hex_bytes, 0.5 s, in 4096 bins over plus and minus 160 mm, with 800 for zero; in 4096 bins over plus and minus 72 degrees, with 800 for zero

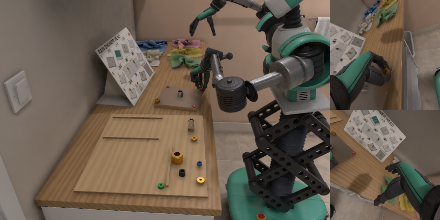R 191 386 1502, 0 100 0, -100 0 10, 96, tips 15 -12 123, 21 106 124, 4 106 125, -13 107 122, -28 104 102. L 165 588 1266, 0 100 -1, 43 -1 -90, 16, tips 18 -33 124, 24 -63 125, 6 -65 125, -10 -40 61, -21 -40 55. Base. Camera 625, -1 49 87, 100 3 0

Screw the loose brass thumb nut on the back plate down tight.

8008008008008008000008008008008008008008008008008008008008008008007F37F17FE7FD801CDBD0C81990685B82277283280975B8368018018027F9801809800800800
